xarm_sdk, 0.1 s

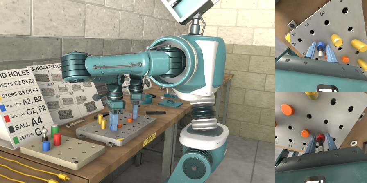R 301 -54 43, 0 0 -100, 51 -86 0, 34. L 303 146 43, 0 0 -100, 71 -70 0, 34. Base. Camera -266 1133 431, 42 -89 -20, -90 -44 6
right.set_servo_cartesian([301.5, -53.9, 43.0, 179.8, 0.2, 30.5])
right.set_gripper_position(263)
left.set_servo_cartesian([302.9, 146.2, 42.8, -179.8, 0.0, 45.3])
left.set_gripper_position(263)
base.move(0.0, 0.0, 0.0)

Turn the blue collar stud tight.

right.set_servo_cartesian([301.6, -53.7, 43.1, 179.9, 0.1, 41.0])
left.set_servo_cartesian([302.7, 146.2, 42.8, -180.1, -0.1, 57.0])
